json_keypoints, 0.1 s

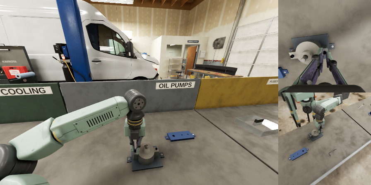R 561 -54 70, 0 0 -100, 17 98 0, 8. Base. Camera 248 -16 465, 92 -16 -35, -17 -98 0
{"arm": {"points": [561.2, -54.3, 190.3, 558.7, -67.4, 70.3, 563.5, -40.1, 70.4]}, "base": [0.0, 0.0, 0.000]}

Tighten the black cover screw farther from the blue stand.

{"arm": {"points": [559.8, -56.1, 190.3, 553.3, -64.3, 70.4, 565.9, -48.7, 70.3]}, "base": [-0.1, 0.0, 0.000]}
